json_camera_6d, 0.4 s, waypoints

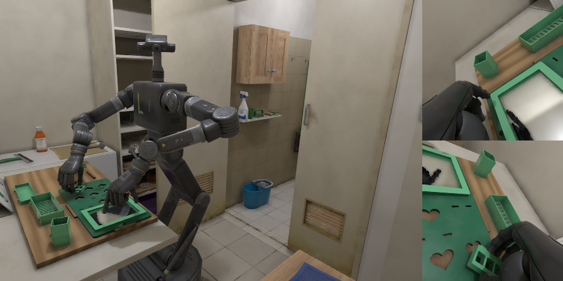R -585 203 1156, -3 96 26, -13 25 -96, 32, tips 15 23 124, 21 68 125, 4 72 125, -12 67 121, -28 67 109. L -323 233 960, -8 95 31, 74 -15 65, 72, tips 15 12 123, 15 -106 124, 6 -44 74, -10 -40 66, -22 -39 60. Base. Camera 1426, 3 -97 -26
{"right": {"position": [-0.585, 0.203, 1.156], "rotation": [0.991, 0.062, -0.122, -0.134, 0.255, -0.958], "gripper": 0.032, "thumb": [0.015, 0.023, 0.124], "index": [0.021, 0.068, 0.125], "middle": [0.004, 0.072, 0.125], "ring": [-0.012, 0.067, 0.121], "little": [-0.028, 0.067, 0.109]}, "left": {"position": [-0.323, 0.233, 0.960], "rotation": [-0.663, -0.282, 0.694, 0.745, -0.152, 0.650], "gripper": 0.072, "thumb": [0.015, 0.012, 0.123], "index": [0.015, -0.106, 0.124], "middle": [0.006, -0.044, 0.074], "ring": [-0.010, -0.040, 0.066], "little": [-0.022, -0.039, 0.060]}, "base": [0.000, 0.000, 0.000]}

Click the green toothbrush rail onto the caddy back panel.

{"right": {"position": [-0.587, 0.213, 1.158], "rotation": [0.982, 0.138, -0.130, -0.151, 0.159, -0.976], "gripper": 0.017, "thumb": [0.016, 0.038, 0.120], "index": [0.021, 0.060, 0.123], "middle": [0.005, 0.065, 0.123], "ring": [-0.012, 0.066, 0.121], "little": [-0.028, 0.067, 0.109]}, "left": {"position": [-0.323, 0.233, 0.960], "rotation": [-0.663, -0.282, 0.694, 0.745, -0.152, 0.650], "gripper": 0.072, "thumb": [0.015, 0.012, 0.123], "index": [0.015, -0.105, 0.124], "middle": [0.006, -0.044, 0.074], "ring": [-0.010, -0.040, 0.066], "little": [-0.021, -0.039, 0.060]}, "base": [0.000, 0.000, 0.000]}
